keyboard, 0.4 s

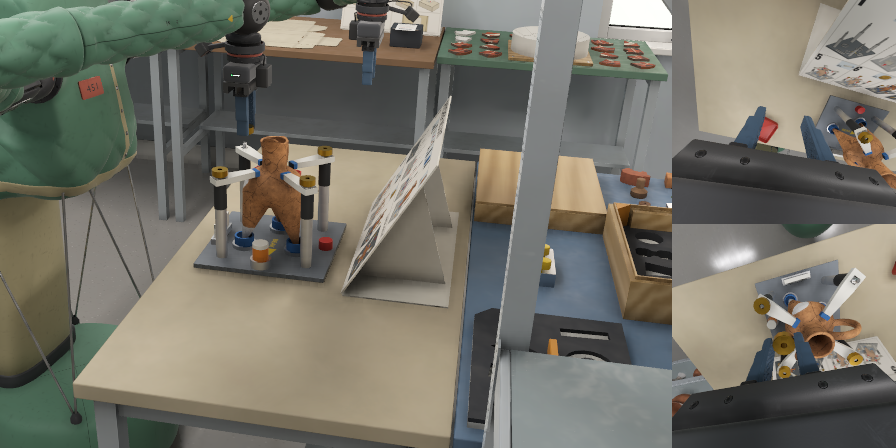R -146 486 1461, 0 100 -1, 20 1 98, 28. L 87 470 1779, 0 100 0, -14 0 -99, 50. Camera 752, 1 42 91, 100 -3 0

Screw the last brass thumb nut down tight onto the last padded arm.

R> a9 f1 w74 q24 x28
